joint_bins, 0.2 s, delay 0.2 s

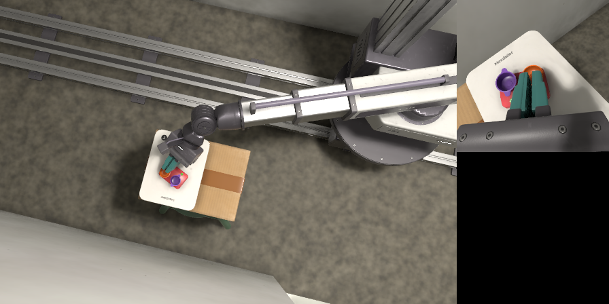R joints 69 121 121 43 -50 125, 414 -674 481, 71 -42 -56, -50 -87 0, 4. Torso joints 114. Base. Camera 524 -472 1665, -16 -4 -99, -22 97 0

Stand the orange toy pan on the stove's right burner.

128 128 128 128 128 128 52 128 128 128 128
